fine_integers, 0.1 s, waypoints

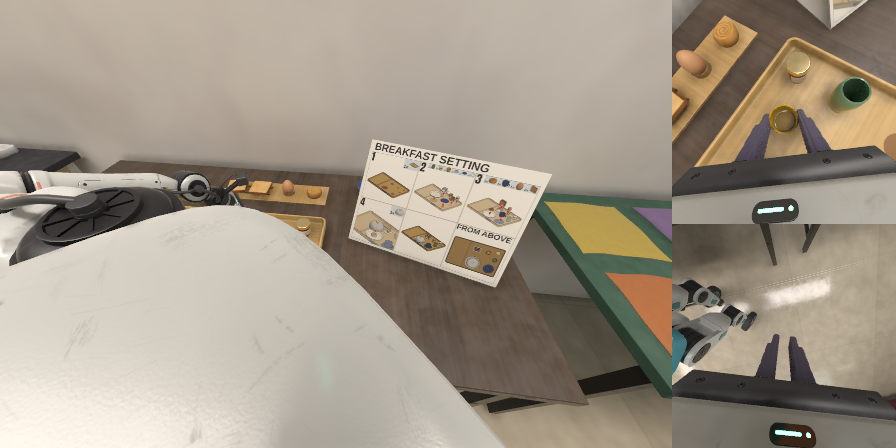R 289 -391 1009, 0 0 -100, 44 -90 0, 18. L 220 560 859, 50 -1 -87, -2 -100 0, 49. Base. Head 54 46. Camera 117 66 1368, 41 57 -72, 81 -58 0
28899,-39114,100931,30559,7166,-69,1827,22014,55957,85868,30322,-336,8140,4890,0,0,0,9496,8007

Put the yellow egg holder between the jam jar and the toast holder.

28877,-39122,100907,30558,7167,26,1827,21983,56001,85498,30327,-333,8149,4505,-1,0,-13,9442,7996
